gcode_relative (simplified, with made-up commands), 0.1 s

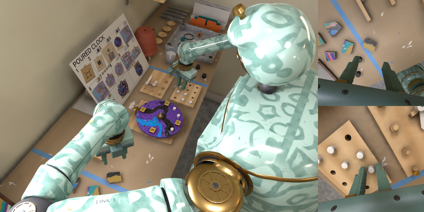R 408 -376 26, 0 -1 -100, 98 -18 0, 21. L 364 172 157, 1 0 -100, -56 -83 -1, 50. Base. Camera 79 463 867, 31 -59 -75, -84 -54 9

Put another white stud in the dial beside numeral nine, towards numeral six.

T1 G91 G1 X0.0 Y0.0 Z0.0 A0.0 B0.0 C0.0 S3.6
